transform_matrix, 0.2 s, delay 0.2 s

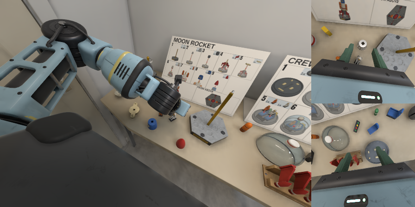R 478 -446 153, 26 0 -97, 1 -100 0, 74. L 512 93 76, 63 -11 -77, -17 -99 0, 56. Base. Camera 197 38 442, 57 32 -75, 49 -87 0
right matrix: 0.966 0.005 0.259 0.478 0.005 -1.000 0.001 -0.446 0.259 0.001 -0.966 0.153; gripper: 0.074
left matrix: 0.758 -0.170 0.630 0.512 -0.131 -0.985 -0.109 0.093 0.639 0.000 -0.769 0.076; gripper: 0.056
base: 0.000 0.000 0.000

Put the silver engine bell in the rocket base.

right matrix: 0.966 0.005 0.259 0.477 0.005 -1.000 0.001 -0.446 0.259 0.001 -0.966 0.154
left matrix: 0.758 -0.170 0.630 0.515 -0.130 -0.985 -0.109 0.092 0.639 0.000 -0.769 0.073
